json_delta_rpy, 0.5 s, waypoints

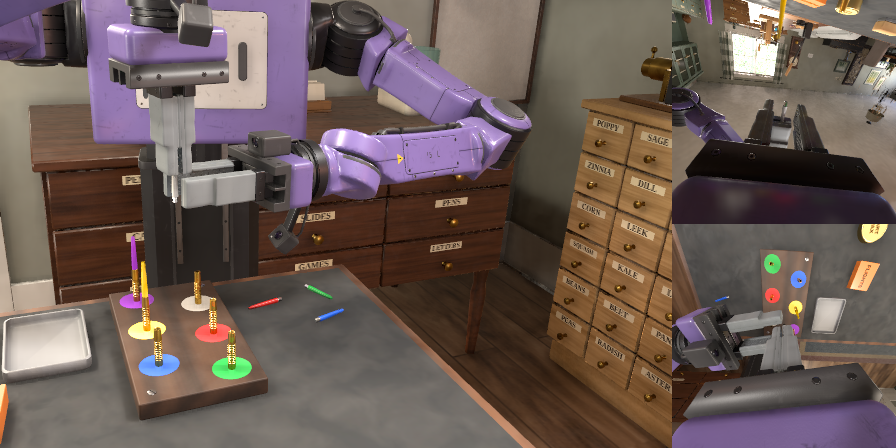R 544 -43 1006, -1 0 -100, 42 -91 0, 3. L 539 -33 977, 42 -90 3, 91 42 0, 30. Camera 1166 -35 1179, -91 23 -36, 22 97 5

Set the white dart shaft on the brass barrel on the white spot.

{"right": {"position": {"x": -39.1, "y": 13.1, "z": -54.8}, "rotation": {"roll": 0.0, "pitch": -0.1, "yaw": 8.1}, "grip": 0.00}, "left": {"position": {"x": -32.3, "y": 98.4, "z": 11.8}}}
